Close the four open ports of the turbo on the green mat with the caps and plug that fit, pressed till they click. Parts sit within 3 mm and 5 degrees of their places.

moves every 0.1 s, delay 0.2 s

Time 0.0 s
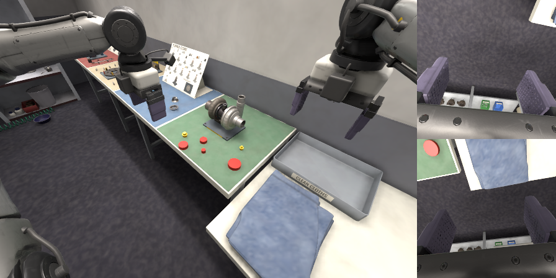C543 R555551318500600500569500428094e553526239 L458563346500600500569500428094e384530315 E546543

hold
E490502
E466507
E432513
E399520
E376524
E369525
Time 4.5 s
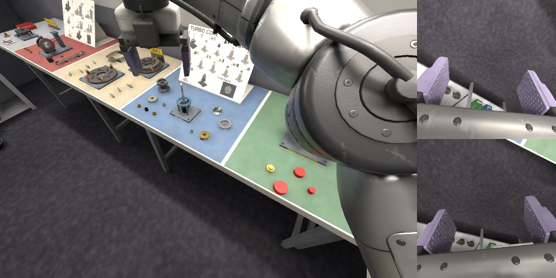C552 R474548333500600500600500500094e531523276 L386560283500600500600500500094e358527208 E500552

hold
hold
hold
hold
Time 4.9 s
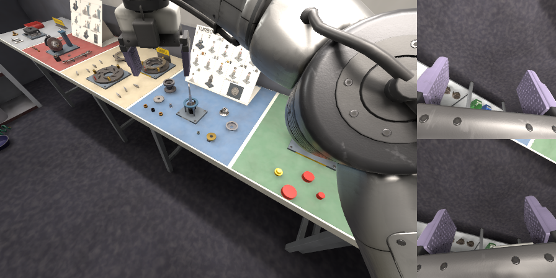C552 R474548333500600500600500500094e529523277 L386560283500600500600500500094e357527208 E500552

hold
hold
hold
R505504499500501500466
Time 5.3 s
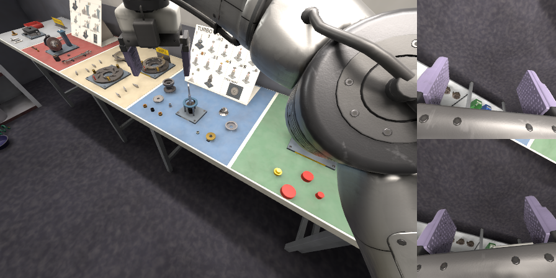C552 R474548333500600500600500500094e529523277 L386560283500600500600500500094e357527208 E500552

R512509499500502500500
R524517498500504500500
R534524496500506500500
R542529495500506500500
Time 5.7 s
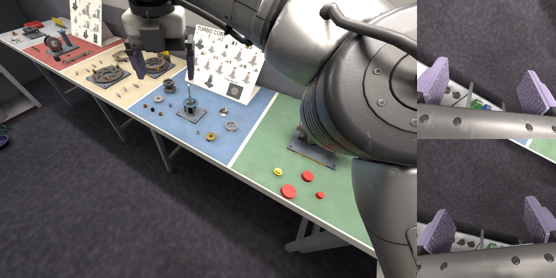C552 R477550333500600500600500498094e533522278 L386560283500600500600500500094e357527208 E500552

R545531494500506500500
R546532494499506500500e553499500
R547533494499506500500e550501498
R547532495499506500500e547504496
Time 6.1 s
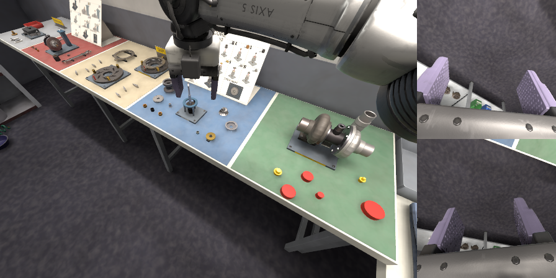C552 R494562331500600501599500489065e555520280 L386560283500600500600500500094e357527208 E500552

R547532495500506500500e546507496
R547531494500505500500e544508494
R547531494500505500500e542509493
R548532494499506500500e540510492
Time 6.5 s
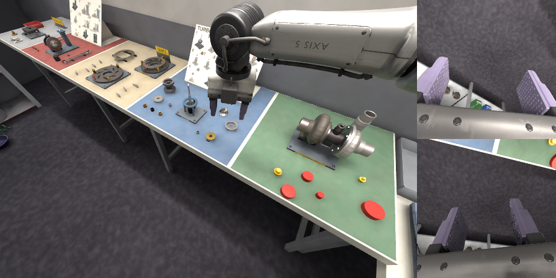C552 R513576329500600500598500481060e575521279 L386560283500600500600500500094e357527208 E500552

R547531495500506500500
R547531495500506500500
R547531494500506500500
R548531494500506500500
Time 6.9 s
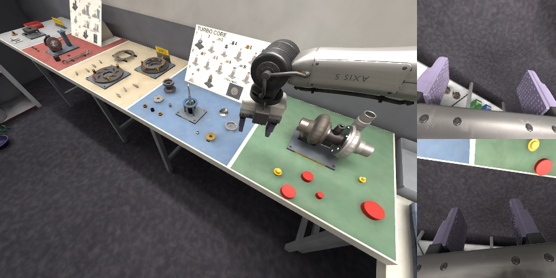C552 R532589326500600500596500473060e592525275 L386560283500600500600500500094e357527208 E500552

R547531494500506500500
R547532494499506499500e536525486
R547532494500506499500e535529486
R547532495500506500500e536533484
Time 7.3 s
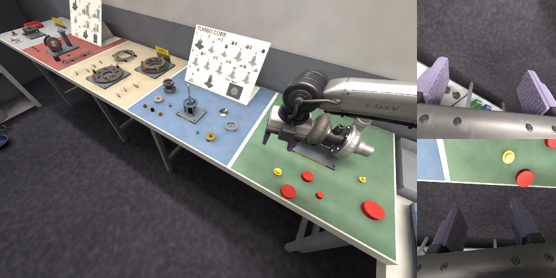C552 R552602324500600500594501465060e608533270 L386560283500600500600500500094e357527208 E500552

R547532495500506500500e532529482
R546534495500506500500e528525481
R544535494500505500500e526529481
R543537494500505500500e523531483
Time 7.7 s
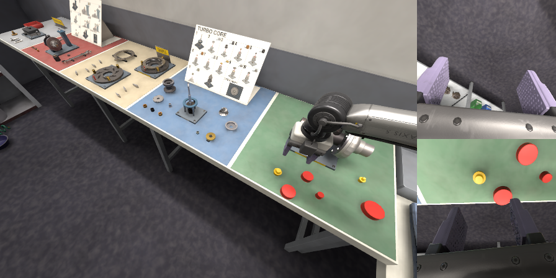C552 R571615322500600500590500457060e622545264 L386560283500600500600500500094e357526208 E500552

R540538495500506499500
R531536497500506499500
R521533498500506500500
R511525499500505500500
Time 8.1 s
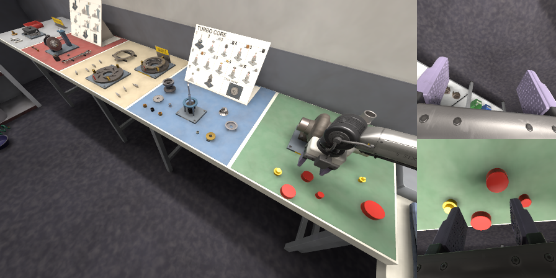C552 R588630320500600500587500450060e631556257 L386560283500600500600500500094e357526208 E500552

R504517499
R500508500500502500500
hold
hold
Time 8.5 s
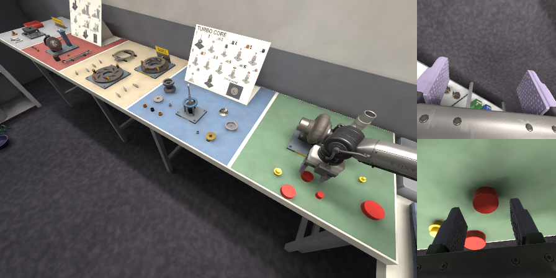C552 R592639319500600500584500446060e633561256 L386560283500600500600500500094e357526208 E500552

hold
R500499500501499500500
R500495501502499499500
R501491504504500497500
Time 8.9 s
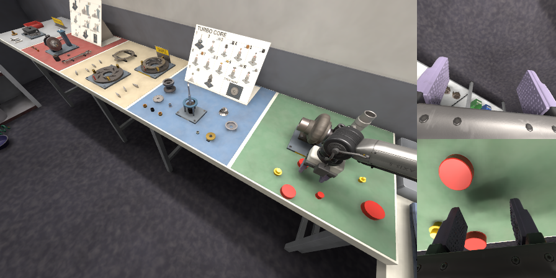C552 R592639319500600500583500445060e633561256 L386560283500600500600500500094e357526208 E500552

R500488514506501496500
R500489523508500495500
R500497527509500494500
R501506525509500494500
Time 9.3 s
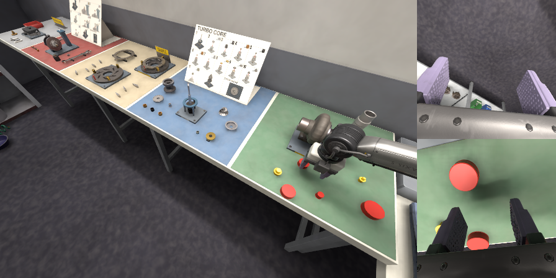C552 R592636321503600505583500445060e633560256 L386560283500600500600500500094e357526208 E500552

R501510516507500495500
R501508507505500497500
R501505502503500498500
hold
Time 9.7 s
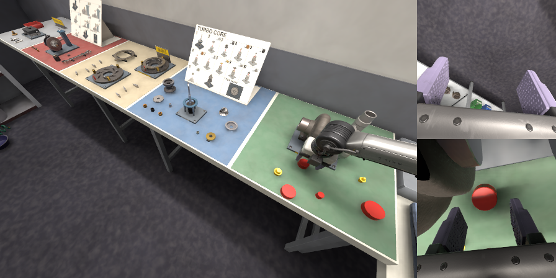C552 R592638331511598517583500445060e629560261 L386560283500600500600500500094e357526208 E500552

hold
hold
R502506503
R503512506
R503517508
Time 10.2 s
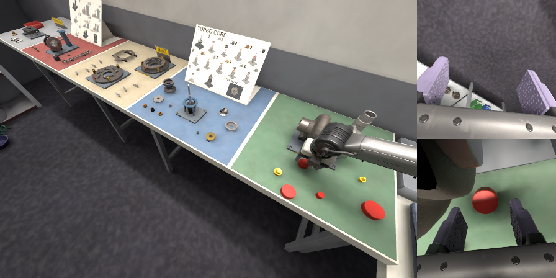C552 R593638332513597519583500445060e629561261 L386560283500600500600500500094e357526208 E500552

R502517507500500500460
R502513504500500500460
R501508502500500500460
R501503501
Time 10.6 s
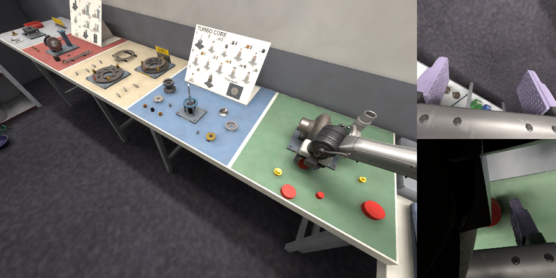C552 R594644334513597519583500445060e627564263 L386560283500600500600500500094e357527208 E500552

R501501500500500500460
R500500500500500500460
R500500500500500500461
hold
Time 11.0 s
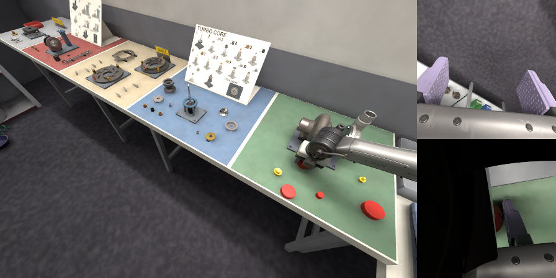C552 R594646335513597519583500445039e627565264 L386560283500600500600500500094e357526208 E500552

hold
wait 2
R499494498
R499486497
R499472494
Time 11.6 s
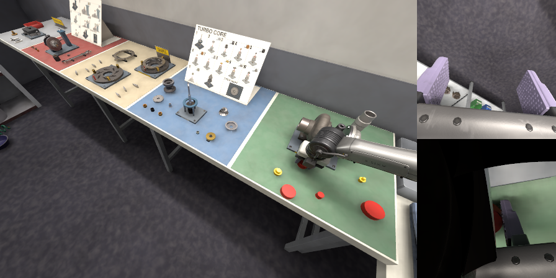C552 R594646335513597519583500445038e627565264 L386560283500600500600500500094e357526208 E500552

R500460492
R504450492
R509446493e511478481
R514446496e509479482
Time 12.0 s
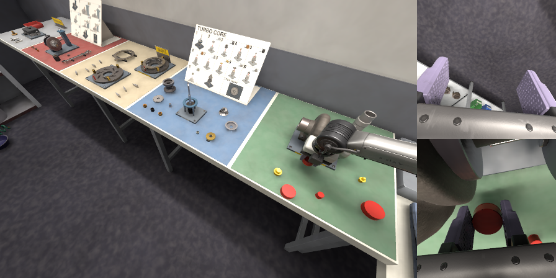C552 R594636332513597519583500445038e629561260 L386560283500600500600500500094e357527208 E500552

R517446500e507481484
R522449505e505485487
R525450509e502485491
R529454514
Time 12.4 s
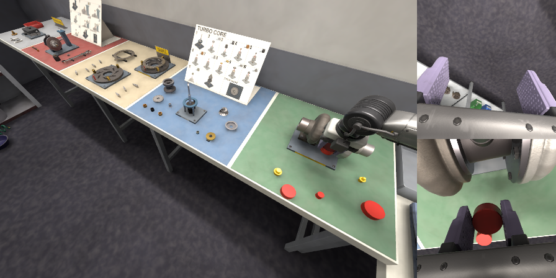C552 R600611331512597519584500445038e633552253 L386560283500600500600500500094e357527208 E500552

R531456517
R534460521
R537465524
R540473528
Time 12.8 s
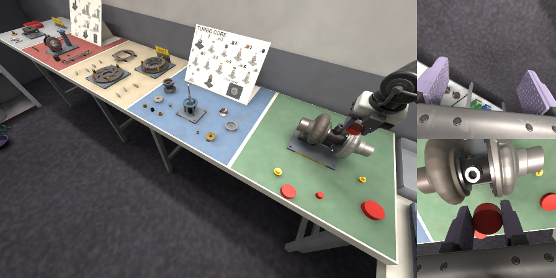C552 R612593337512597519584500445038e633547251 L386560283500600500600500500094e357527208 E500552

R540482530
R534497528
R526509522
R515516513
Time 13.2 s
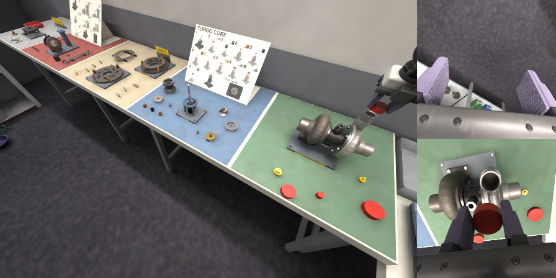C552 R628583348512598518583500445038e628545257 L386560283500600500600500500094e357526208 E500552

R506515505
R500509501
hold
hold
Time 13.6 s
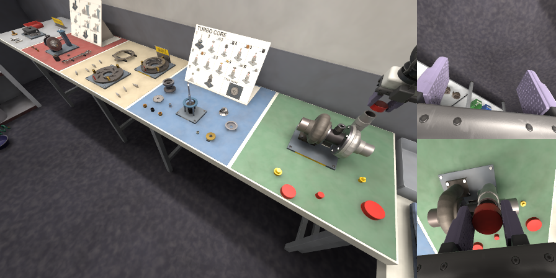C552 R633587353512597519583500445038e624548262 L386560283500600500600500500094e357526208 E500552

hold
R500503500
R501506500499500501500
R501509500
R500508500
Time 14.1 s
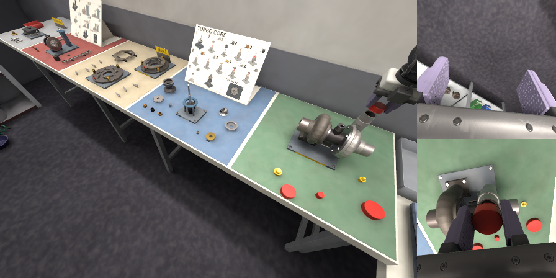C552 R633589352513597519583500445038e625548262 L386560283500600500600500500094e357526208 E500552

R499509500
R500509500
R500510500
R500508500
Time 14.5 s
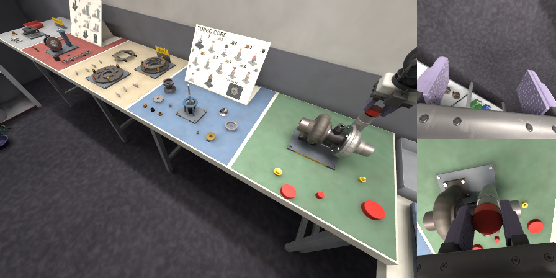C552 R633592353512598518583500445038e625550263 L386560283500600500600500500094e357526208 E500552

R500505500
Re499497500
hold
hold
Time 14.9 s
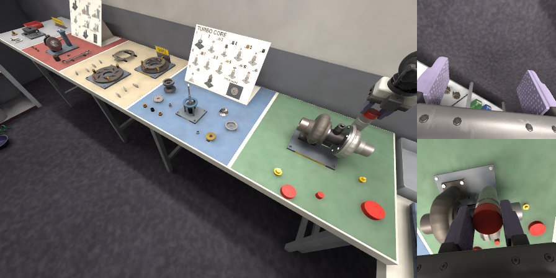C552 R633595353512598518583500445038e625551263 L386560283500600500600500500094e357526208 E500552

hold
R500504500
R500509500
R500511500
R500510500
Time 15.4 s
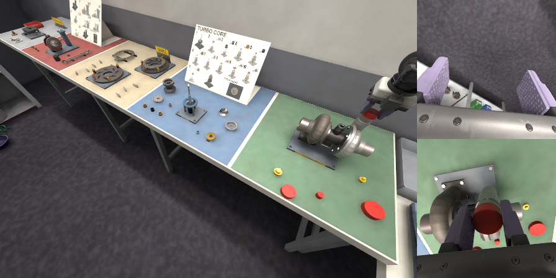C552 R633595353512598518583500445038e625550263 L386560283500600500600500500094e357526208 E500552

R500511500
R500514499
hold
hold
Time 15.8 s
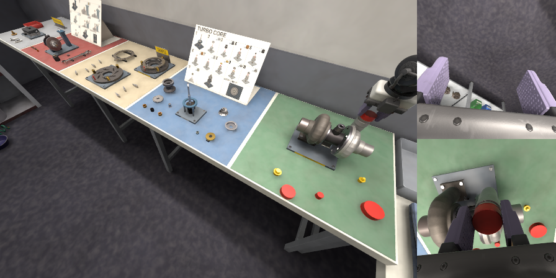C552 R633597353512598518583500445038e625551262 L386560283500600500600500500094e357527208 E500552

hold
R500506499
R500500499
R500498500
hold
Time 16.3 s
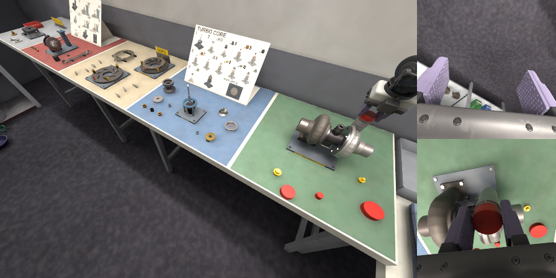C552 R633597352512598518584500445038e625551262 L386560283500600500600500500094e357527208 E500552

hold
hold
R500498500500500500514
hold
hold
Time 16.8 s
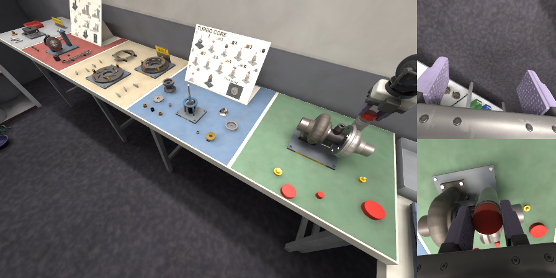C552 R633597353512598518584500445038e625551263 L386559283500600500600500500094e357526208 E500552

hold
hold
hold
hold
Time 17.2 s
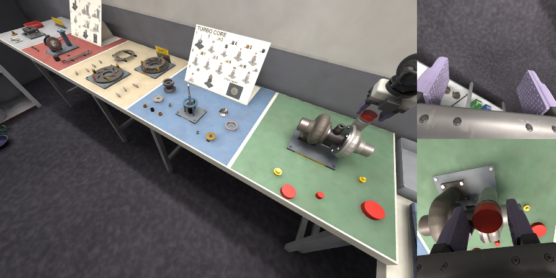C552 R633597353512598518583500445052e625551263 L386560283500600500600500500094e357526208 E500552

R500500500
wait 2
R499494499
R497486496500500500518
R490477490500501501500
R482475482499502501500
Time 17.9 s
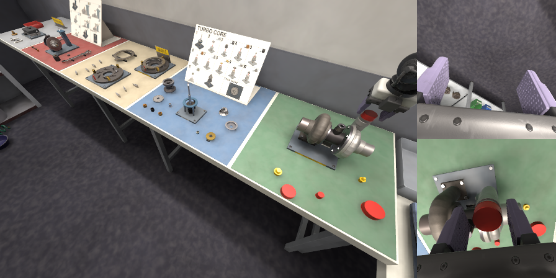C552 R633595352512598518583500445052e625551262 L386560283500600500600500500094e357526208 E500552

R470486474498504502500
R460502469497505502500
R456515466497505502500e513498482
R456521467497505503500
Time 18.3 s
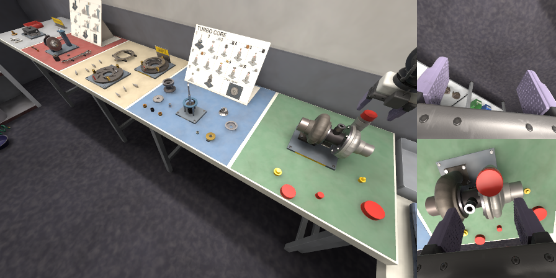C552 R626588346511598517582501443069e628547257 L386560283500600500600500500094e357526208 E500552

R458525469497506503500
R459529470497506503500
R459531470497506503500
R460533470497505503500
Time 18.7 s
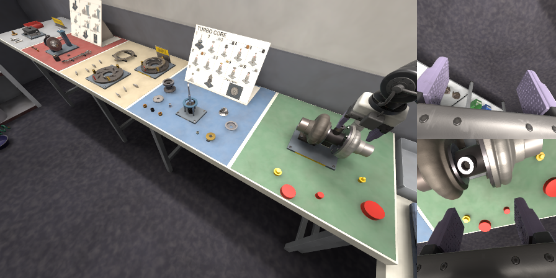C552 R606596331509599512577501436070e633547251 L386560283500600500600500500094e357527208 E500552

R461534472497505503500e499504503
R462536473497505503500e497504506
R462536474497506503500
R464538474497506503500
